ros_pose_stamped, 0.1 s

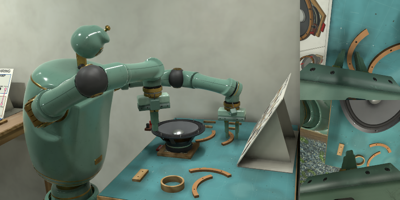R 453 -58 165, 0 -1 -100, 86 51 0, 0. L 665 286 19, 0 0 -100, -100 -3 0, 30. Base. Camera 939 -1210 616, -38 88 -27, 92 38 -7
right_pose: {position: {x: 0.4527, y: -0.0580, z: 0.1647}, orientation: {x: 0.496, y: 0.868, z: -0.002, w: 0.003}}
right_gripper: {position: 0.0000}
left_pose: {position: {x: 0.6652, y: 0.2857, z: 0.0195}, orientation: {x: 0.718, y: -0.696, z: -0.001, w: 0.001}}
left_gripper: {position: 0.0296}
base: {forward: 0.0000, left: 0.0000, turn_left: 0.000}

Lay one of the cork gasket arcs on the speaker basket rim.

right_pose: {position: {x: 0.4527, y: -0.0582, z: 0.1648}, orientation: {x: 0.496, y: 0.868, z: -0.002, w: 0.003}}
left_pose: {position: {x: 0.6656, y: 0.2848, z: 0.0169}, orientation: {x: 0.718, y: -0.696, z: 0.000, w: 0.001}}
